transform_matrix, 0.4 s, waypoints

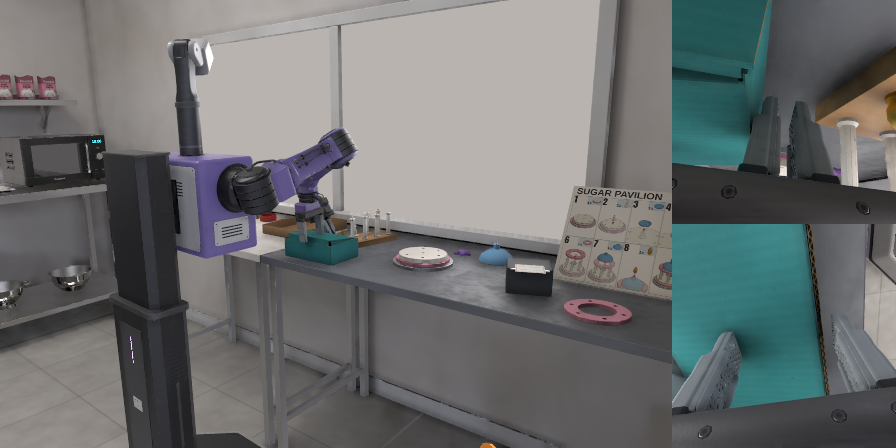R 514 19 86, 10 1 -99, -99 -4 -10, 76. L 650 52 52, 3 -57 -82, 100 5 0, 12. Base. Camera -740 -1252 505, 72 66 -21, 67 -74 -2
right matrix: 0.040 -0.994 0.100 0.514 -0.999 -0.039 0.008 0.019 -0.004 -0.101 -0.995 0.086; gripper: 0.076
left matrix: -0.038 0.999 0.025 0.650 0.817 0.046 -0.574 0.052 -0.575 -0.001 -0.818 0.052; gripper: 0.012
base: 0.000 0.000 0.000

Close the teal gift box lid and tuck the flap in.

right matrix: 0.039 -0.998 -0.051 0.516 -0.999 -0.039 0.003 0.019 -0.005 0.051 -0.999 0.088
left matrix: -0.039 0.999 0.024 0.655 0.818 0.046 -0.574 0.059 -0.575 -0.003 -0.818 0.060
